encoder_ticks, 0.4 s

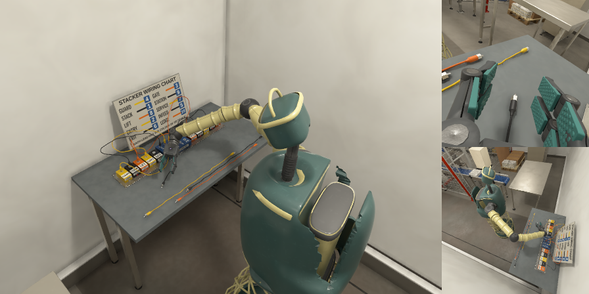R joints 91 40 62 74 -11 -71 67, 791 -134 947, -36 83 -42, 91 40 3, 60. Torso joints 723. Base. Camera -202 829 2212, 42 -65 -63, -83 -55 1
3078,2498,2749,2896,1927,1241,2808,60,723,0,0,2048

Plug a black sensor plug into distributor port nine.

3048,2502,2763,2916,1955,1294,2823,60,727,0,0,2048
